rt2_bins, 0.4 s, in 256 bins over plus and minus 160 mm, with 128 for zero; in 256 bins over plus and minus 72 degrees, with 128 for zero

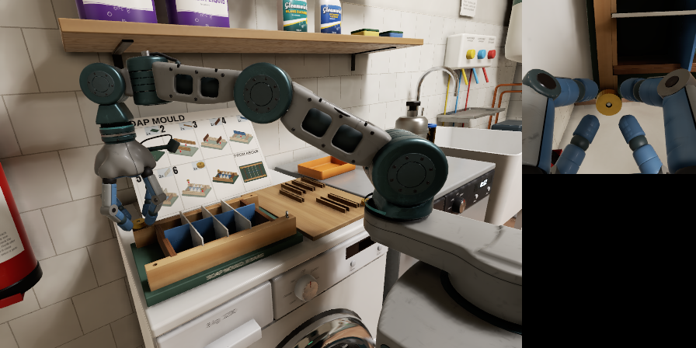R 582 366 88, 0 0 -100, -59 81 0, 38, tips 0 -29 157, 29 0 157, 0 29 157, -28 0 157. Base. Camera 7 466 327, 76 -57 -30, -61 -79 -7

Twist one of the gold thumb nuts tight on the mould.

0 128 127 128 128 128 217 194 128 128 128 128 128 128 128 128 128 128 128 128 128 128 128
